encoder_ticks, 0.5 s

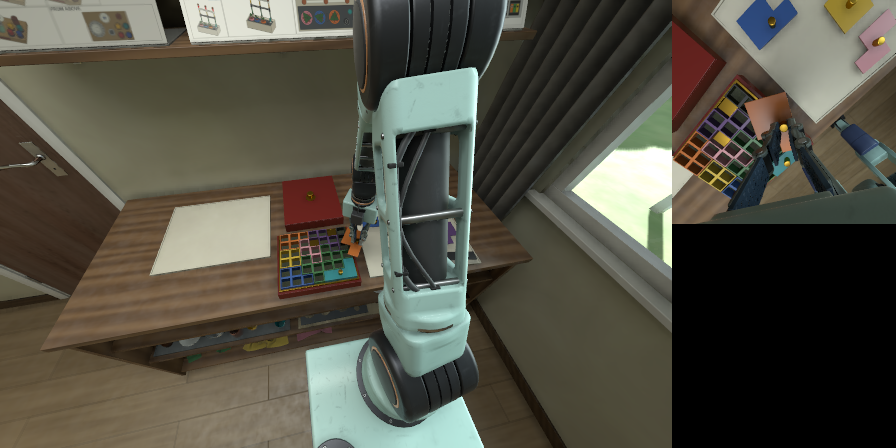R joints -10 24 -16 125 12 32 17, 417 -29 134, 1 0 -100, -52 -85 0, 14. Torso joints 382. Base. Camera -4 121 734, 63 -11 -77, -18 -98 0
1939,2321,1870,3470,2181,2411,2239,14,382,0,0,2048

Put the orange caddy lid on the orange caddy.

1942,2361,2013,3382,2081,2445,1941,0,382,0,0,2048
